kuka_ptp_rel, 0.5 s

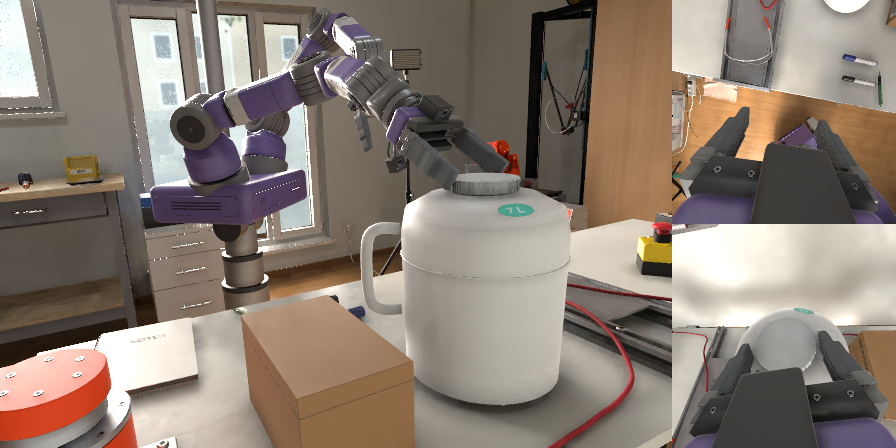R joints -10 78 -92 68 -71 -32 130, 686 -513 1064, 70 -46 -55, -56 -83 -1, 94. L joints -16 40 23 96 -40 44 14, 478 -94 1081, 24 -24 -94, -70 -71 0, 94. Torso joints 277. Camera 711 -1111 1134, -33 92 -22, 94 33 -5

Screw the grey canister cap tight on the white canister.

R: PTP_REL {A1 18.74, A2 -5.47, A3 6.32, A4 -16.72, A5 8.57, A6 -28.09, A7 -28.91}
L: PTP_REL {A1 0.13, A2 -0.08, A3 0.02, A4 0.13, A5 0.02, A6 -0.11, A7 -0.08}
